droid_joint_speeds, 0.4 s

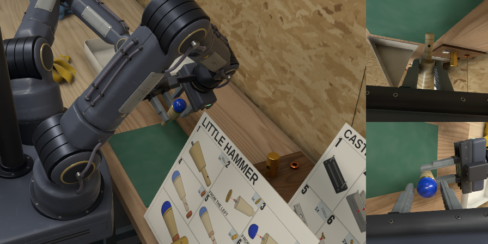R joints -4 35 14 106 12 46 2, 404 9 172, -16 57 -81, -9 81 58, 46. L joints 56 59 63 128 -57 17 -36, 393 49 115, 21 -79 -58, 97 25 0, 26. Torso joints 576. Base. Camera -95 -1051 917, 36 75 -56, 91 -42 2

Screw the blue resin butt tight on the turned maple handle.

[0.41, 0.10, 0.56, 0.00, -0.48, -0.04, -1.83, 0.58, 0.00, 0.00, 0.00, 0.00, 0.00, 0.00, 0.00, 1.00, 0.000, 0.000, 0.000, 0.000]
